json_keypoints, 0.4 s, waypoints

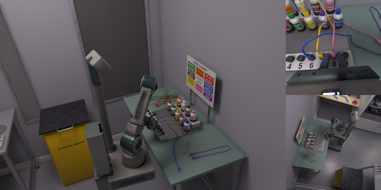R 335 298 85, 71 8 -70, 11 -99 0, 26. Base. Camera -50 -1080 1295, 16 83 -53, 97 -24 -9
{"arm": {"points": [250.7, 288.6, 169.5, 332.9, 320.5, 84.9, 337.9, 275.1, 85.0]}, "base": [0.0, 0.0, 0.000]}

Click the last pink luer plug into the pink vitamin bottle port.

{"arm": {"points": [245.7, 287.5, 175.1, 327.6, 321.0, 90.6, 333.0, 273.1, 90.5]}}
